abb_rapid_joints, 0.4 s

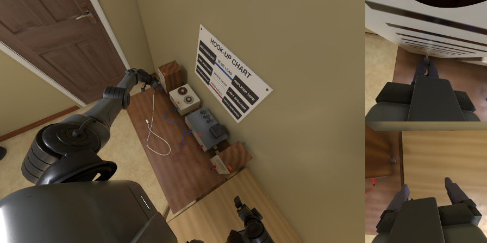R joints -27 -8 7 131 2 -83 -12, 334 -268 140, 34 0 -94, 1 -100 0, 94. L joints 32 42 30 19 -49 -38 -16, 499 673 57, 47 -9 -88, -18 -98 0, 12. Torso joints 595. Base. Head 49 66. Camera 198 45 865, 27 31 -91, 75 -66 0
T_ROB_R: MoveAbsJ [-27.4,-7.9,6.7,131.3,1.5,-83.4,-12.3], vmax, fine, tool0;
T_ROB_R: g_MoveTo 94.0;
T_ROB_L: MoveAbsJ [31.7,41.6,30.5,18.5,-49.2,-38.3,-16.1], vmax, fine, tool0;
T_ROB_L: g_MoveTo 12.3;
Set_torso [595.3];
Set_base [0.0,0.0,0.0];
Set_head [48.8,65.8];

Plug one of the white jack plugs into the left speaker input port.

T_ROB_R: MoveAbsJ [-26.9,-7.8,6.8,131.1,1.5,-83.6,-12.2], vmax, fine, tool0;
T_ROB_L: MoveAbsJ [35.6,41.3,31.0,14.2,-46.0,-37.9,-20.9], vmax, fine, tool0;
T_ROB_L: g_MoveTo 0.0;
Set_base [0.1,0.0,0.0];
Set_head [48.7,65.8];
